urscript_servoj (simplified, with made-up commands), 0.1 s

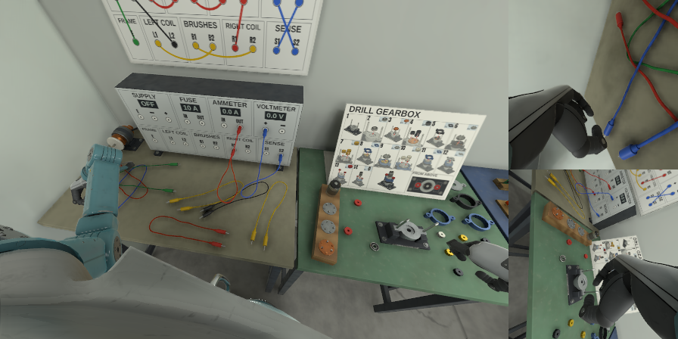R joints -8 30 25 129 52 -83 -51, 376 -371 163, 30 -26 -92, 66 75 0, 11, tips 18 28 106, 17 66 108, 6 43 74. L joints 10 24 38 78 -33 -100 42, 199 649 40, -51 -10 -85, 18 -98 0, 12, tips 17 -28 106, 18 -66 108, 6 -44 74. Torso joints 406. Base. Head 21 51. Camera 110 28 618, 59 23 -77, 36 -93 0
right: servoj([-0.1423, 0.5185, 0.4363, 2.2599, 0.9151, -1.4461, -0.8962])
right: rq_move(225)
right: set_thumb([0.018, 0.028, 0.106])
right: set_index([0.017, 0.066, 0.108])
right: set_middle([0.006, 0.043, 0.074])
left: servoj([0.1768, 0.4162, 0.6619, 1.3647, -0.5794, -1.7417, 0.7329])
left: rq_move(224)
left: set_thumb([0.017, -0.028, 0.106])
left: set_index([0.018, -0.066, 0.108])
left: set_middle([0.006, -0.044, 0.074])
set_torso([0.406])
set_base([0.000, 0.000, 0.0000])
set_head([0.3697, 0.8817])

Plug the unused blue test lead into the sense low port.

right: set_thumb([0.018, 0.028, 0.107])
right: set_index([0.017, 0.066, 0.107])
right: set_middle([0.006, 0.043, 0.073])
left: servoj([0.1712, 0.4085, 0.6629, 1.3489, -0.5799, -1.7199, 0.7475])
left: rq_move(223)
left: set_index([0.017, -0.067, 0.107])
set_base([0.000, 0.000, -0.0001])
